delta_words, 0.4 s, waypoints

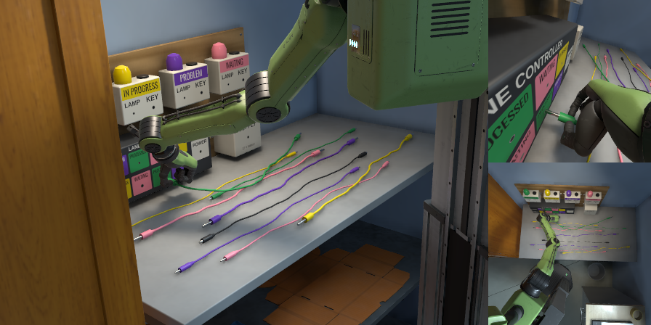R -215 600 1421, -25 94 21, 72 4 70, 2, tips 18 34 106, 19 57 108, 6 45 63, -10 43 56. Base. Camera 1455, -2 36 93, 100 6 0

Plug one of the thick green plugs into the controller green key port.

R left 2 up 3 away 2 tipaway 0 close 2t502517490i502484489m500499500r500500500 B500500500
